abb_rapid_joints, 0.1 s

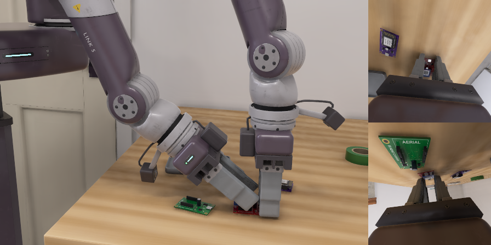R joints -54 68 18 70 18 -28 -9, 449 299 27, 57 54 -62, -69 72 0, 32. L joints 17 46 33 75 -1 24 -153, 474 321 15, 3 2 -100, 69 -72 1, 27. Torso joints 797. Camera 829 -138 304, -74 61 -28, 63 78 3
T_ROB_R: MoveAbsJ [-54.3,67.6,18.4,69.5,17.8,-28.0,-9.2], vmax, fine, tool0;
T_ROB_R: g_MoveTo 32.1;
T_ROB_L: MoveAbsJ [17.5,46.5,32.7,74.6,-0.9,24.3,-152.7], vmax, fine, tool0;
T_ROB_L: g_MoveTo 27.1;
Set_torso [796.8];

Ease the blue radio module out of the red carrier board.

T_ROB_R: MoveAbsJ [-54.3,67.6,18.3,69.4,17.7,-27.7,-9.3], vmax, fine, tool0;
T_ROB_R: g_MoveTo 13.1;
T_ROB_L: MoveAbsJ [17.5,48.2,33.3,73.9,-0.7,22.8,-152.8], vmax, fine, tool0;
Set_torso [795.6];
